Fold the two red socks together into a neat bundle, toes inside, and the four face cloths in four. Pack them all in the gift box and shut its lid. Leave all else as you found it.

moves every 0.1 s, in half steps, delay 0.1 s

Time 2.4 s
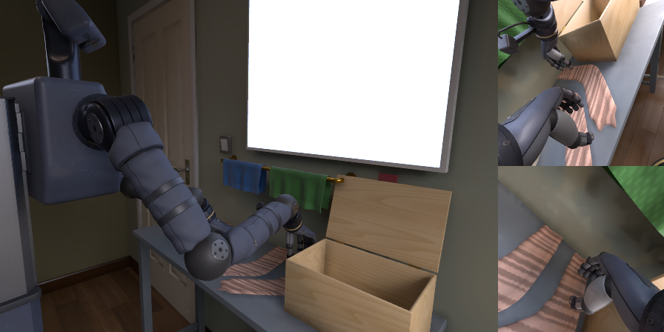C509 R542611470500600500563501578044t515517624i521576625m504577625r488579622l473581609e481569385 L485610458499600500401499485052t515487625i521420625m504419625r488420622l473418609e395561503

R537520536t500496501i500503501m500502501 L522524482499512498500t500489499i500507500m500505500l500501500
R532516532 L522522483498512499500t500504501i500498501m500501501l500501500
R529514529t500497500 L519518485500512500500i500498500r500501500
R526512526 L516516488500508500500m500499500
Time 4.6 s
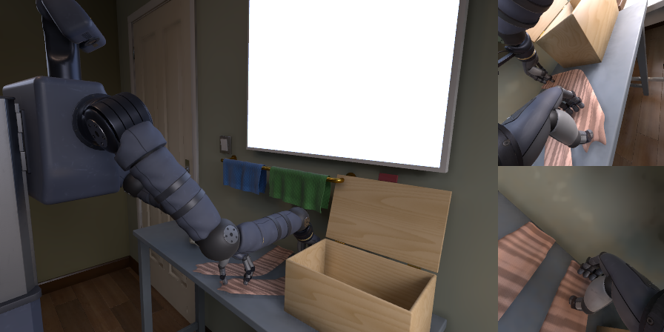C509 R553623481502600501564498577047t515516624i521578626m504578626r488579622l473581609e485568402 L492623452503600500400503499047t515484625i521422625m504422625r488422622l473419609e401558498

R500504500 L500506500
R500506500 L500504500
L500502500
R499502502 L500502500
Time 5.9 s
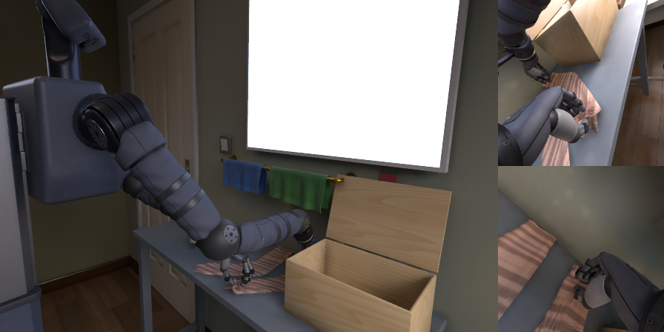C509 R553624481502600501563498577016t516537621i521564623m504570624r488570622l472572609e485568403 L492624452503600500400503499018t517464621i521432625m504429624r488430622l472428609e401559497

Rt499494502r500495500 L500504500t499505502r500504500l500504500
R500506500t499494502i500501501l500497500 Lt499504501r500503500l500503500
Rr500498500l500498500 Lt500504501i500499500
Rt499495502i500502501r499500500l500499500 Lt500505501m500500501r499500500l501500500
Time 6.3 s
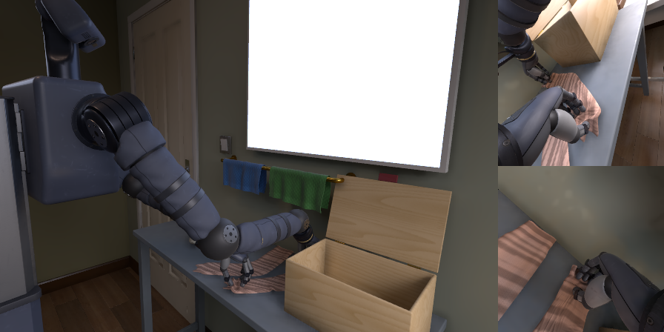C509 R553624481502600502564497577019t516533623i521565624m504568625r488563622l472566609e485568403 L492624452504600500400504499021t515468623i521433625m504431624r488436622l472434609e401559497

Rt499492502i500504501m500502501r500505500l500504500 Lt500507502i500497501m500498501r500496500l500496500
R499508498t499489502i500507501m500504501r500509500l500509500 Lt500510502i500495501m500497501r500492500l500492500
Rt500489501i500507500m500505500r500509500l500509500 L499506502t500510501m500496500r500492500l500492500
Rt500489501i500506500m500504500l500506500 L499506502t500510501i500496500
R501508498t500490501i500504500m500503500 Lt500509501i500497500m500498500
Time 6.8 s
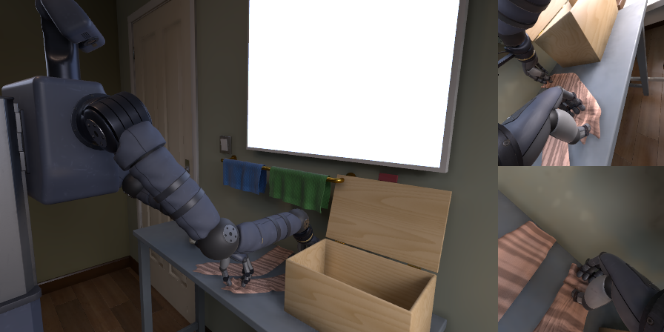C509 R553624481502600502564497577029t515527624i521571625m504571625r487571622l472573609e485568403 L492624452504600499400504499030t515473624i521429625m504428625r488429622l472427609e401559497

Rt500490501i500503500m500501500 Lt500509501l500499500
R499508498t500494501r500499500 Lt500505501i501500500m499500500r500501500
Rt500504500i500498500m500499500r500495500l500495500 Lt500498500i500502500m500501500r500505500l500505500
Rt501517497i500492499m500496499 Lt501488498i500506499m500503499
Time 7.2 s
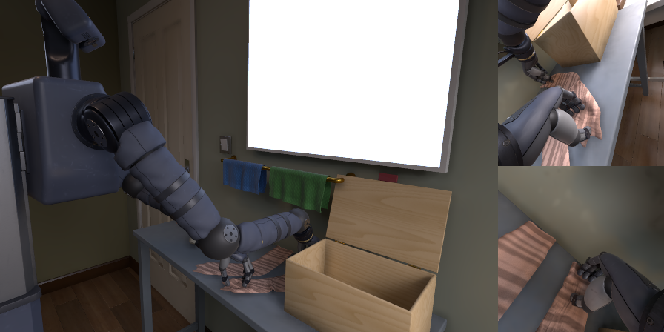C509 R553624481502600502564497577038t515521624i521575625m504574625r487573622l472575609e485568403 L492624452503600499400503499036t515478624i521426625m504427625r487427622l473425609e401559497

Rt503528492i500485497m500493498 L499504502t502480495i499510498m500505499
Rt503531489i500484496m500492498r500498500 Lt502479494i500510498m500505499r500502500l500502500
Rt502522490i500486496m500492498r500497500l500497500 L501504502t502479492i500512497m500507498r500503500l500502500
Rt500506498i500494499m500495500r500496500l500495500 Lt501489496i500508498m500505499r500504500l500503500
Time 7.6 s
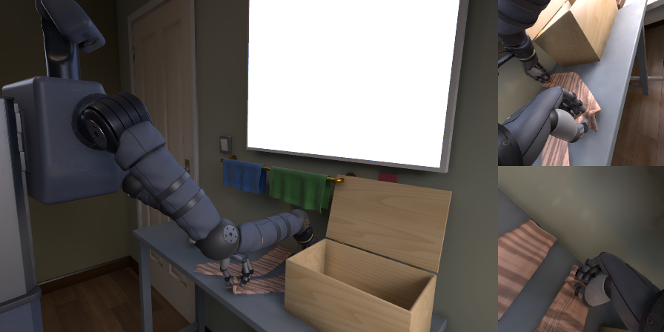C509 R553625481502600501564498577003t517546618i521561623m504567623r487568622l472571609e485568403 L492624452503600500400503499012t516460620i521435624m504431624r487432622l473430609e401559497

Rt500499502i500497500m500498501r500496500 L498504499t500500501i500503500m500503500r500504500l500504500
R500506500t499495504i500498501r500496500l501496500 L500504500t499507504i500500501m500500501r500503500l500504500
Rt499493504i500499501m500500501r500496500l501496500 Lt499509504i500499501r500503500l500504500
Rt499493503i500500501r500496500 Lt499508504i500498501m500500501r500503500l500503500
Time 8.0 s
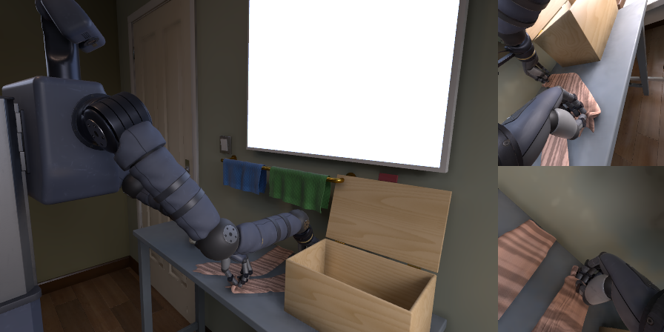C509 R553625481502600502564497577001t516546619i521561623m504563623r487564622l472565609e485568403 L492625452504600500400504499001t517454619i521440623m504436623r487436622l472434609e401559497

R498508499t499494502i500501501r500497500l500497500 Lt499507503i500497501
Rt500495502i500502501r500498500 L499506502t499506502m500499501l500501500
Rt500495502m500501501 Lt500507502i500497501m500499501
Rt500493502i500504501m500502501r500503500l500503500 Lt500509502i500497501r500497500l500497500
Rt500490502i500505501m500503501r500506500l500506500 L499506502t500511502i500496501m500498501r500495500l500495500
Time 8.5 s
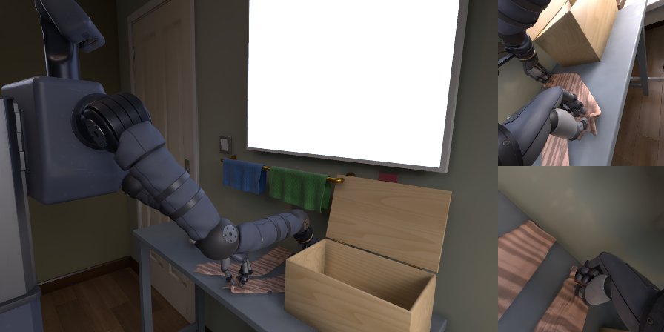C509 R553624481502600502564497577007t515539622i521560624m504563624r487559622l473561609e485568403 L492624452504600499400504499008t516460622i521438624m504436624r487439622l472437609e401559497

Rt500489502i500506501r500507500l500507500 Lt499511502r500495500l500495500
R499508498t500489502i500505501m500503501 Lt499511503i500497501
Rt499492502i500502501m500500501r500499500l500499500 Lt499508503m500499501r500501500l500501500
Rr500498500l500498500 Lt500502501i500501500m500501500r500505500l500505500
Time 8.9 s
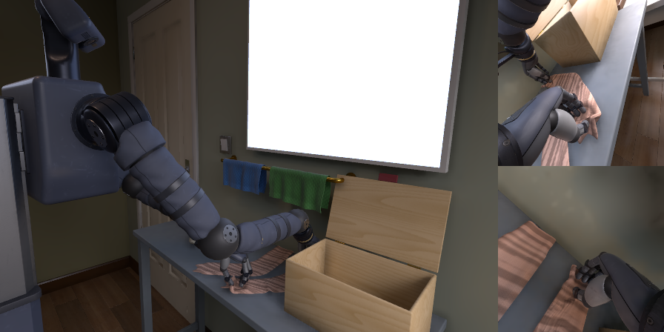C509 R553624481502600502564497577017t515533624i521565625m504565625r487566622l473568609e485568403 L492624452504600499400504499016t515466623i521436625m504435625r487434622l472432609e401559497

Rt500502500i500499500m500499500r500494500l500494500 L499508502t501493498i500506498m500503499r500506500l500506500
Rt501508498i500496499m500498499r500495500 L499506502t502487495i500509497m500505498
R501508498l500496500 Lt501490497i500506498
Rt501513496i500493498m500496499 Lt502485494i500508498m500505499
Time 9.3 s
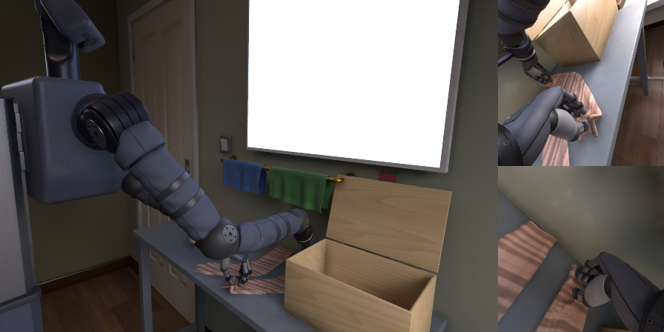C509 R553624481502600502564497577016t515533624i521564625m504564625r487561622l472563610e485568403 L492624452503600500400503499007t516461621i521440624m504437624r487439622l472438609e401559497

Rt502518493i500490496m500495498 L501504502t502481491i499511496m500505498r500501500
Rt502517493i500490496m500495498r500499500 Lt502482492m500505499l500501500
Rt501510496i500493498m500497499l500499500 Lt502485494i499510497r500502500l500502500
R498506499t501507497i499494499m500499500r500499500 L499506502t501489496i500509498m500503500r500502500l500503500
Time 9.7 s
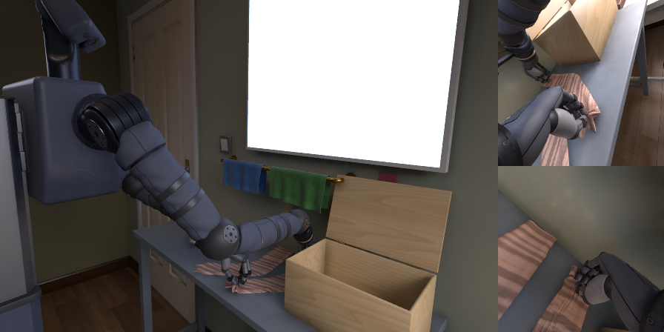C509 R553624481502600502564497577000t516545620i521559623m504560623r487559622l472561610e485568403 L492625452504600499400504499000t516455620i520441624m504441623r487441622l472438609e401559497

Rt500505498i499495499r500499500l500499500 Lt501494498i500507499m500502500r500503500
Rt500503499i499496499r500498500l500498500 Lt500497499i500505499m500501500l501502500
Rt500499501i500498500m500500501 Lt500500501i500504499r500502500l501502500
Rt501506498i500494498m500499500 Lm500501500
Rt501512495i500491497m500497499 Lt500499500r500501500
Rt503523488i499485494m500494497r500499500 L499506502t501490496i500508498m501503500r500501500
Rt503524487i499484494m500493498 Lt502480490i500514495m501506498l500501500
Rt503525486i499483493l500499500 Lt503475486i499517493m501508497r500501500
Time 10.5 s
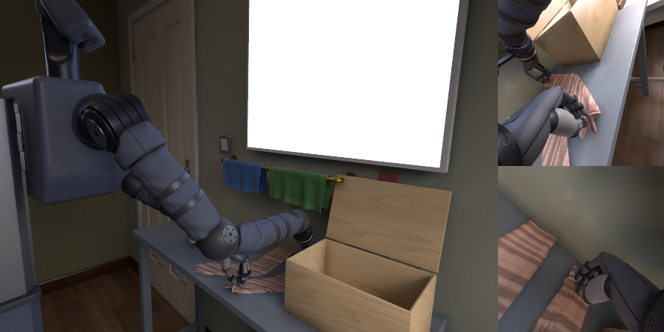C509 R553624481502600502564497577000t516545621i520559624m504558623r487556622l472559609e485568403 L492624452504600499400504499000t516456622i521442625m504443624r487445622l473443609e401559497

Rm501493498r500499500 Lt503473485i499518492r500501500
Rt504526486i500481493m501493497l500498500 Li499519492m500507497r500501500l500501500
R502506499r500498500 Lt504473485m500507497r500501500
Rm500493497 Lm500507497r500501500l500501500
Rt504527485i500480492m500492497l500499500 Li499520492m500507497r500501500l500501500
Rr500499500l500499500 Lt504473485r500501500
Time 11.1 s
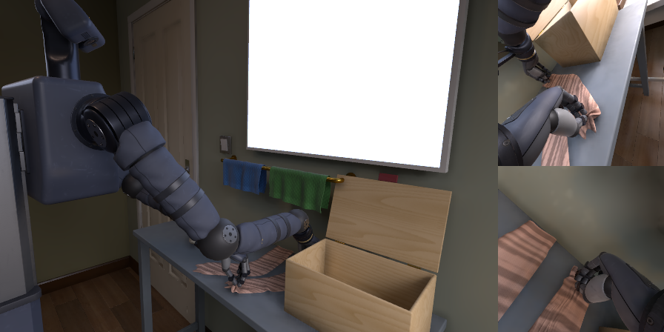C509 R553624481502600502563497577000t516546621i520559625m504557624r487554622l472557609e485568403 L492624452504600499400504499000t516454621i521441625m504445624r487446622l473444609e401559497

Rr500499500l500498500 Lm501507497r500501500l500501500
Rt503525485i497479491m500494497r500498500 L500508500i497520492m501508497r500501500l500501500
Rt503523486l501498500 Lr500501500l500501500
Lt504473484r500501500l500501500
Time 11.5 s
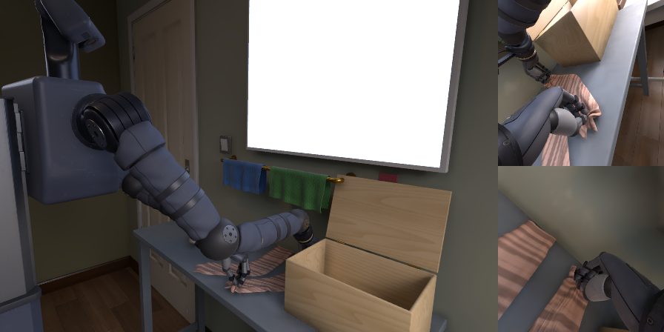C509 R553624481502600502564497577000t516550620i523559626m504554623r487553622l472555610e485568403 L492624452504600499400504499000t516454621i522442625m504446624r487447622l473446609e401559497

Rt503520488 L501508504501498502500t506472484i501521491m500508496r500501500
Ri500481492 Lr500501500l500501500
Rm501494498
Li493512494m501509496r500501500l500501500
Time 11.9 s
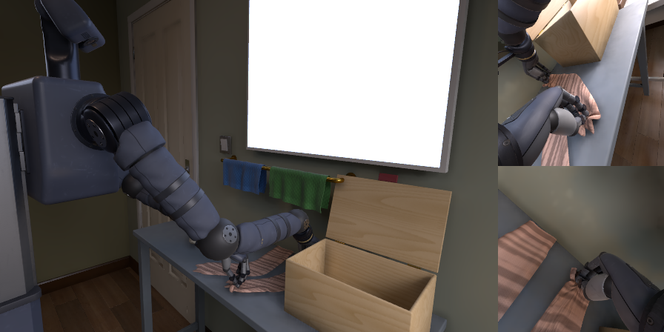C509 R553624481502600502563497577000t515554618i520557625m503553623r487552622l473554610e485568403 L492624452504600500400504498000t514452621i527449623m504445624r487449622l472447609e401559496

Lt503483490i496505498
Ri499479491r500499500 Li496506497
Rt504519488 Li498509496
hold
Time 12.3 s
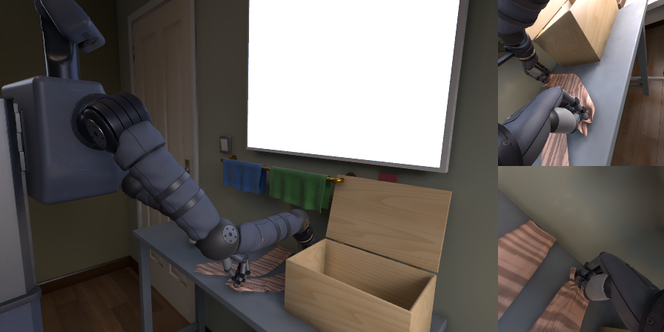C509 R553624481502600502563497577000t515554618i520557625m503552623r487552622l473554610e485568403 L492624452504600500400504498000t514442617i521453622m503445624r487449622l472448609e401559496

Rm501496498l500499500
Lt508486491i501511495m501508496r500501500l500501500
Li501510495
hold
hold
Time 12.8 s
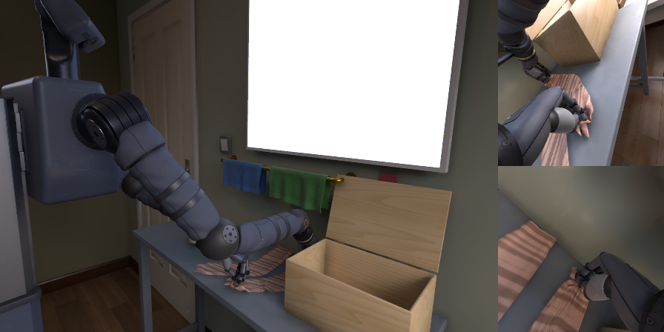C509 R553624481502600502563497577000t515554618i519558626m504551623r487551622l473553610e485568403 L492625452504600500400503498000t511442616i519454621m502447624r487450622l472449609e401559496

R500500500 L501498504
R498492499 L501488504e496504501
R498488499500500500500 L501486502e494506498
Le498502499
Lm503508496
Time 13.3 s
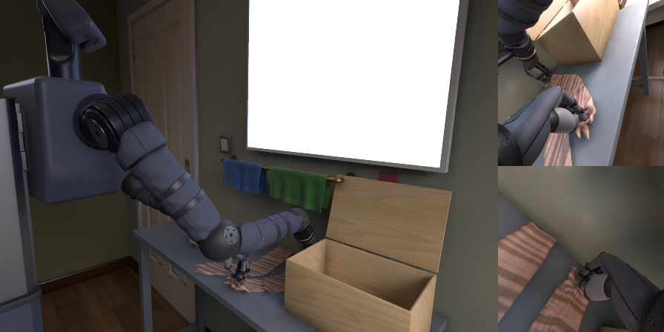C509 R553623481502600502563497577000t515554618i519558626m504551623r487551622l473553610e485568402 L492623452503600500400503498000t511442616i519454621m502447624r487450622l472449609e400560497

L500498500
hold
hold
R498492499 L500494500
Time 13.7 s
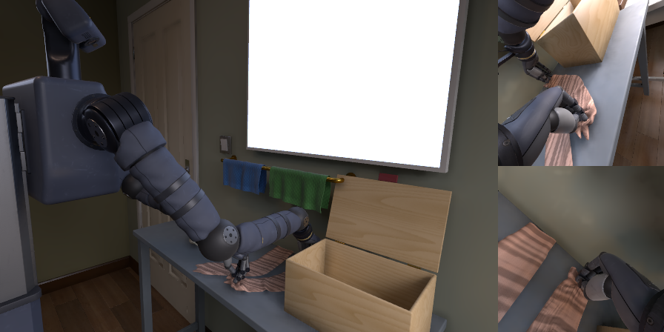C509 R553622481502600502563497577000t515554618i519558626m504551623r487551622l473553610e485568402 L492622452503600500400503498000t512442616i519454621m502447625r487450622l472449609e400560497

R498484499 L499484502
R498480501502500501500 L499478504
R495478503 L499478504
R493478504 L498478506
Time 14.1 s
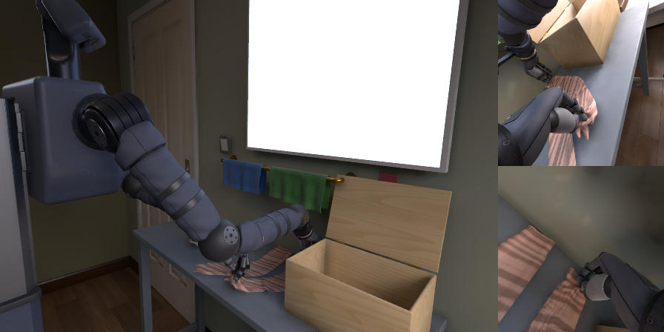C509 R552620481502600502563497577000t515554618i519558626m504551623r487551622l473553610e485568401 L492620453503600500400503498000t512442616i519455621m502447625r487450622l472449609e400559498

R492476506t504516490i501480491 L496478507
R486476511t503508495i501485495m500499500 L490476512
R483476516t501500499i500490497m500501501 L487476517501502498500
R480480519t500492502i498496499m500503501 L483480522
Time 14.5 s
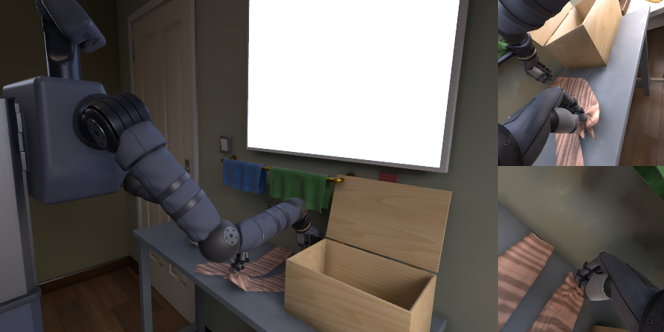C509 R550614483502600503564497577000t515554618i523557626m504551623r487551622l473553610e485568400 L491614455503600500400503498000t512442616i519455621m502447625r487450622l472449609e399558503

R479484523t499488504i500499501m500504502 L481484523500500500500
R477492522t499489503 L481490523
R479494521501500498500t499487504i500497501m500500502 L481496522r500499500l500499500
R480498519t499494502i500496499m500496500 L481498522e486496525
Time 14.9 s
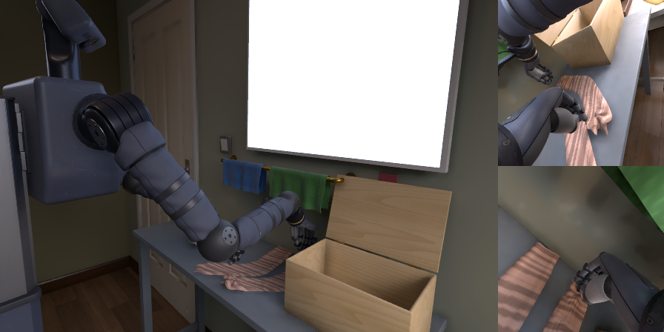C509 R546611487502600503563497577000t515545621i522557627m504554625r487551622l473553610e484569402 L487611459504600500400504499000t512442616i519455621m502447625r487450622l472449609e396558507

R478500518t500496502m500496500 L481498522t507488493i501507497m502507496
R480498519i499497500 L484500520t505496498i502502498m502505497l500499500
R483498516t501500501 L484500520t503504503i502498500m501503499
R485500514t500502501 L485500516t501512506i501494502m501500501
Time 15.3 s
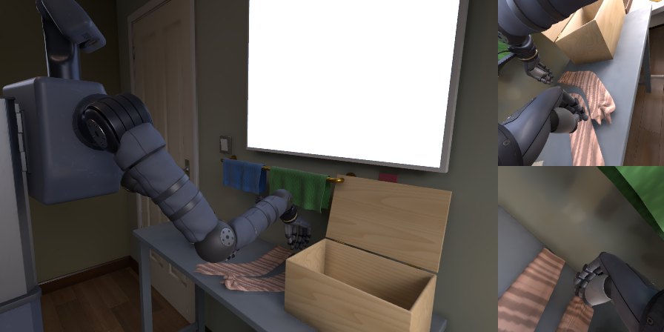C509 R542610491503600503563496577000t514538623i522552626m504551625r487551622l473553610e482570404 L483610464504600500400504498000t514441616i521454621m503447624r487450622l472448609e392558512

R488500513t501504499i500496499m500498499 L488500513t500516507i501492503m500499501
Rt502518492i499488495m501495497 L494500507t499516506i501493503
R498500501t504530484i498481491m501491495
Rt504529485 Li502494503
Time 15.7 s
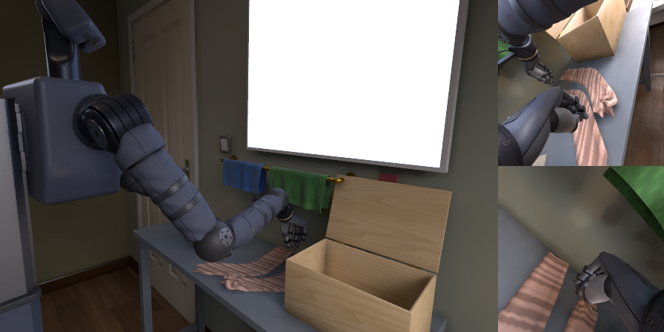C509 R539610494503600503563496577000t515541623i522550625m504549624r487551622l473553610e481570406 L481610467504600500400504499000t514443618i522451622m503447625r487449622l472447609e389558515

R500500500t503518491i498488494m500495497 Lt498515505i502494503
Rt503512494i500491496m500496498 L501500498i503494504
R507500492500502500500t502506496i500495498m500500499r500502500l500502500 L506500493t497517505i503493503m500498500r500497500l500498500
R511500483499506502500t501497500i501503500m500505501r500505500l500505500 L512500489499502502500t497521506i503491504m500495501r500494500l500494500
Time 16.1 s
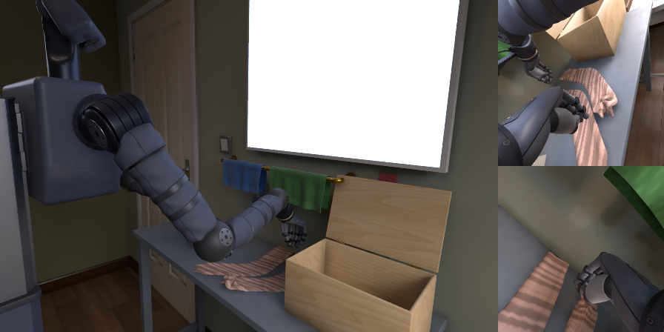C509 R539610494502600503563496577000t514545621i521550625m504549624r487551622l473553610e481571406 L481610467504600500400504499000t514444617i523451623m503447625r487449622l472447609e389558515

R514502479499508502500t500484502i501513501m499515502r500511500l498512500 L515502486499504502500t496527505i503485503m500490501r500491500l500489500
R514504481500508500500t500489503i501511502m499509502r500506500l500506500 L515502484500504500500t496520504i502492502m500493501l500494500
R511504483500508500500t500484502i500515501m500513501r500511500l500510500 L515504486500504500500t500515501i499489500m501489500r500492499l499489500
R511504483500506500500t500495501i499506500m500504500r500505500l501504500 L512504487t501504501i498497499m501496500r500494500l500495500
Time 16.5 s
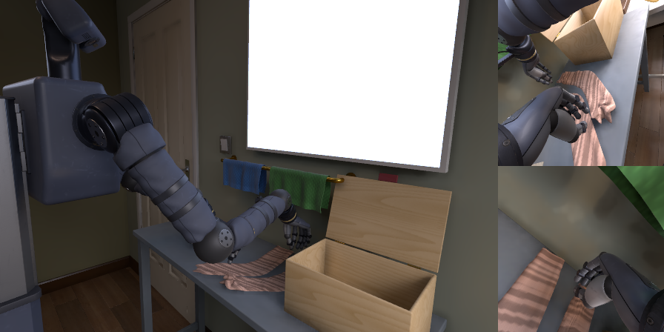C509 R542611490502600502567497574011t514534623i523560626m503560626r487560622l472562610e481571404 L484611464503600500400503501013t511468622i527438627m503440626r487441622l472438609e393557512

R513504485500506500500t500490500i499510499m501511499r500510500l500511500 L512504489500502500500t502509501i498491499m501490500r500490500l501491500
R511504484500506500500t500498500i499502499m500503499r500503500l500504500 L512506489t502502501i498497499m500497500r500495500l501497500
R511506484500506500500t500491501i499508500m500509500r500509500l500510500 L512506487500502500500t502509501i499491500m500491500r500490500l500491500
R511506484t501496501i499503500m500503500r500504500l500504500 L512506489t501503501i498497500m500497500r500496500l500496500
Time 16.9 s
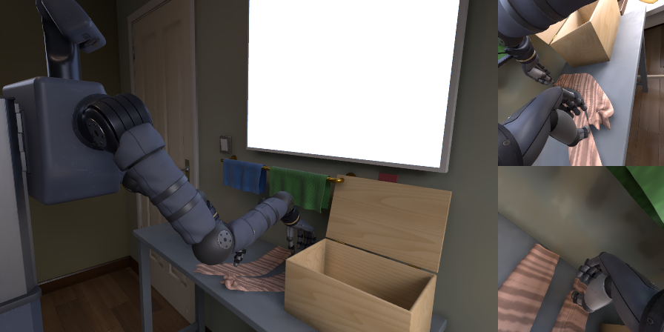C509 R544612486502600502571497570030t514524624i522570626m504569625r487569622l472571610e481571402 L487612461503600500400503502030t512476624i524431626m504431626r487432621l472430610e395557509

R510506486498504499500t501492501i500508500m500508500r500509500l500508499 L511508491500502500500t501508500i498492500m500492500r500491500l500492500
R510508488498504499500t501498500i500502499m500502500r500503500l500502499 L510508488t501502500i498498500m500498500r500498500l500498500
R508508488500504500500t500494500i500506500m500507500r500507500l500507500 L510508488t501507500i499493500m500493500r500493500l500493500
R508510486t500498500i500502500m500502500r500502500l500502500 L509508490t501502500i499498499m500498499r500498500l500497499
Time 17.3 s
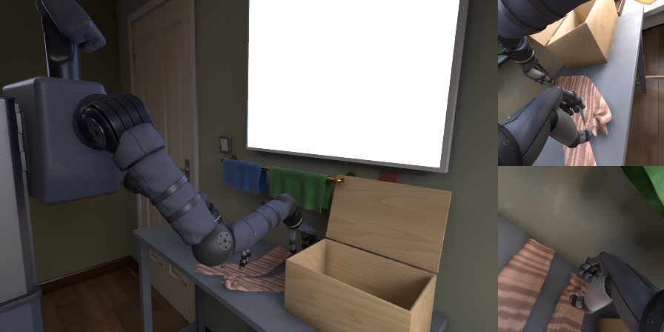C509 R547613483502600502573497568043t515518625i521576626m504576625r487576622l472578609e481571401 L489614458502600500400502504044t514482624i522424626m504424626r487424621l472422610e397557506

R510510488500504500500t500493500i500507500m500507500r500506500l501504500 L509510490t501506500i499494499m500494499r500493500l500493499e512496489
R510512488t500497500i500502500m500502500r500502500 L511512491t501502500i500498499m500498500r500498500l500498500
R507514490500502500500t500494500i500506500m500506500r500506500l501504500 L511512493t500506500i500495500m500494500r500494500l501497500
R507514492500502500500t500497500i500503500m500503500r500503500l500504500 L507514492t500503500m500497500r500497500l500497500
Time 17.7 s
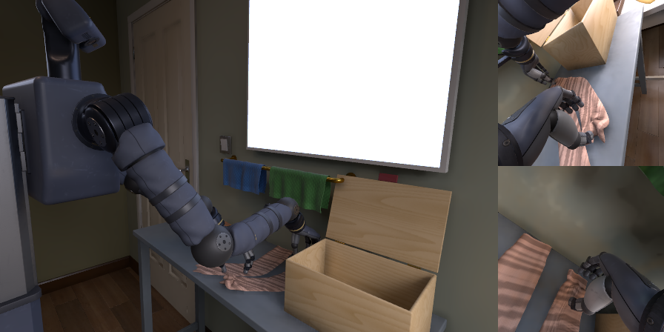C509 R549616480502600502575497566054t515512625i521581626m504581625r487581622l473582609e481571400 L492616456502600500400502504053t515487624i521419625m504419625r487418622l472416609e400557503

R504514495t500496500i500504500m500504500r500504500l500505500 L504516495t500504500i500496500m500496500r500496500l500496500
R501514496 L504514495
R501512498l500501500 L501512498
R500512500 L500510500
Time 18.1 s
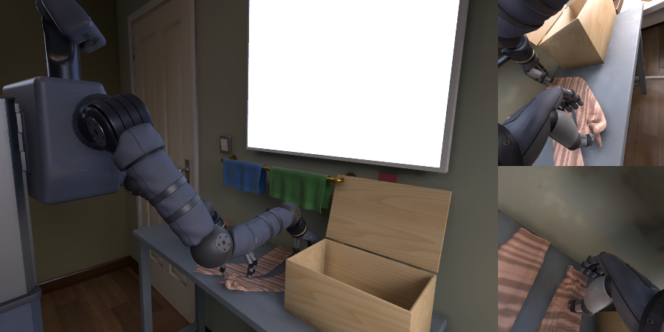C509 R550619479502600502575497566062t515508625i521585626m504585625r487586622l473588609e481571400 L493619455502600500400502504061t515491624i521415625m504415625r487414622l472412609e401558500

R500512500 L499512502
R500510500 L500510500
R500510500 L500510500
R500510500 L500510500
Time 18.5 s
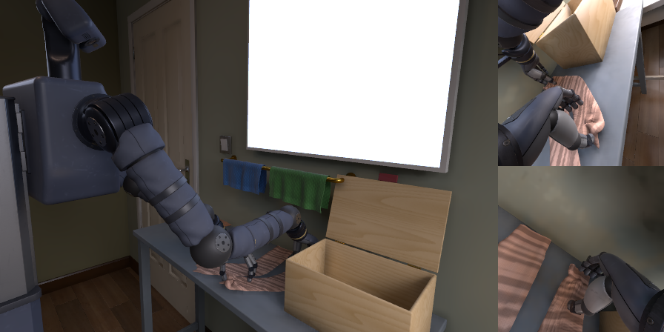C509 R550622479502600502575497566063t515508625i521586626m504586625r487586622l473588609e480571400 L493622455503600500400503504062t515492624i521414625m504414625r487414622l472412609e400558499

hold
hold
hold
R498502499 L500502500
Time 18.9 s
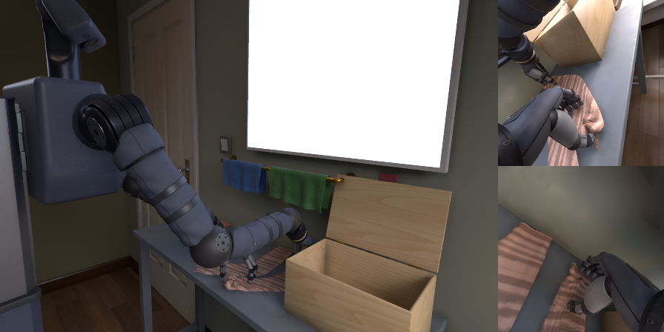C509 R550623479502600502575497566063t515508625i521586626m504586625r487586622l473588609e480571400 L493623455503600500400503504062t515492624i521414625m504414625r487414622l472412609e400559498

R498504499 L500504500
R500506500 L498504499
L498504499
R500504500 L500504500
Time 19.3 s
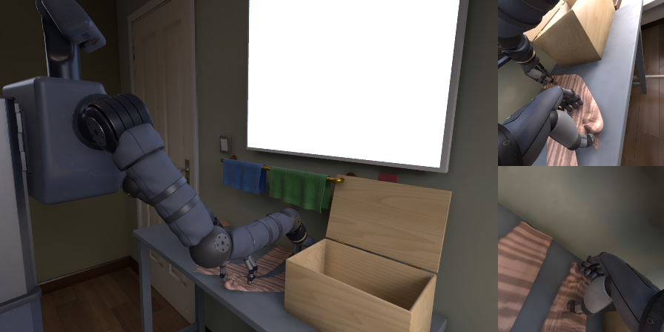C509 R550624479502600502575497566063t515507625i521586626m504586625r487586622l473588609e480571400 L493624455503600500400503504062t515492624i521414625m504414625r487414622l472412609e400559498

R500506500t500503500i500499500m500499500r500495500l500495500 L500506500
R498506499t501508500i500497500m501497500 L502506501t500496500i500502500m500501500r500506500l500506500
R497506497t501514499i500494499m501496499 L504506501t501491500i500505500m500502500
R495506496t501515499i500493500m500495500r500497500l500498500 L506506502t501485499i500508500m500504500
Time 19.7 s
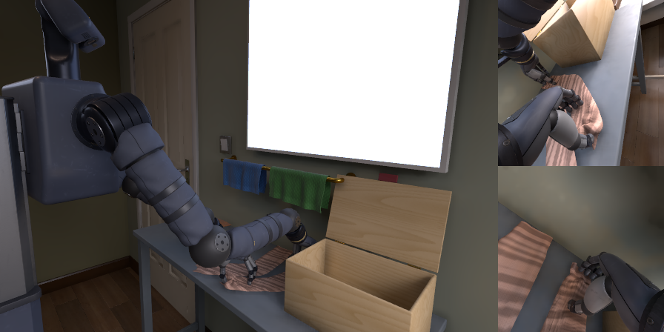C509 R550624479502600502575498566059t515510625i521584626m504584625r487582622l473583609e480571401 L493624455502600500400502504061t514492624i521415625m504415625r487417622l472416610e400559498

R497508495t501514498i500492499m500494499r500495500l500496500 L508506502t501483499i500508500m500504500r500502500l500502500
R497506495t501512498i500492499m500493499r500493500l500494500 L508506502t501485498i500507499m500505499r500504500l500503500
R497506497i500493499m500493499r500493500l500493500 L508506500t501489498i500507499m500507499r500506500l500505500
R497506497t500508499i500494500m500494500r500494500l500494500 L508506502t501492499i500507500m500507500r500507500l500506500
